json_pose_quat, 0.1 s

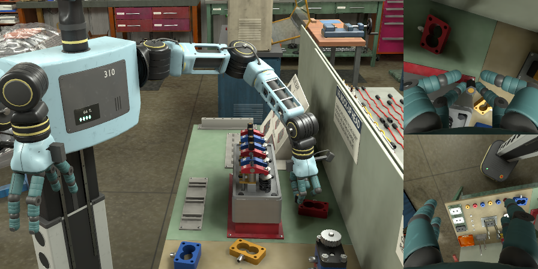R 330 -290 399, 0 0 -100, -44 90 0, 112, tips 19 -66 131, 19 66 131, -19 66 131, -19 -66 131. L 476 424 133, 7 7 -100, 76 -65 1, 26, tips 19 21 109, 19 -21 109, -19 -14 132, -19 14 132. Base. Camera 1007 -632 831, -60 69 -40, 76 65 -2
{"right": {"position": [0.330, -0.290, 0.399], "rotation": [0.001, 0.227, -0.974, -0.001], "gripper": 0.112, "thumb": [0.019, -0.066, 0.131], "index": [0.019, 0.066, 0.131], "middle": [-0.019, 0.066, 0.131], "ring": [-0.019, -0.066, 0.131]}, "left": {"position": [0.476, 0.424, 0.133], "rotation": [0.017, -0.907, -0.420, -0.044], "gripper": 0.026, "thumb": [0.019, 0.021, 0.109], "index": [0.019, -0.021, 0.109], "middle": [-0.019, -0.014, 0.132], "ring": [-0.019, 0.014, 0.132]}, "base": [0.000, 0.000, 0.000]}

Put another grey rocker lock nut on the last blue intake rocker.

{"right": {"rotation": [0.000, 0.227, -0.974, 0.000]}, "left": {"position": [0.440, 0.426, 0.195], "rotation": [0.029, -0.770, -0.636, -0.032], "index": [0.019, -0.020, 0.109], "middle": [-0.019, 0.002, 0.125], "ring": [-0.019, 0.000, 0.126]}}
